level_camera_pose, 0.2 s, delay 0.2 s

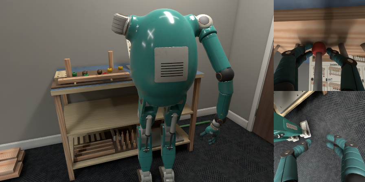R 480 824 1102, -17 94 28, 97 21 -11, 39, tips 0 -29 145, 12 28 147, -12 28 147. L 320 337 1565, -10 87 48, -98 0 -20, 36, tips 0 27 146, 12 -27 147, -12 -25 147. Base. Camera 1237, 0 37 93, 100 1 0
R620706525483594528597521489039t500500500i500500500m500500500 L580584641490587548402500480036t500500500i500500500m500500500 B500500500

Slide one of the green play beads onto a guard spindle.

R620706525483594528597521489040 L580584641490587548402500480042t500503500i500498500m500497500
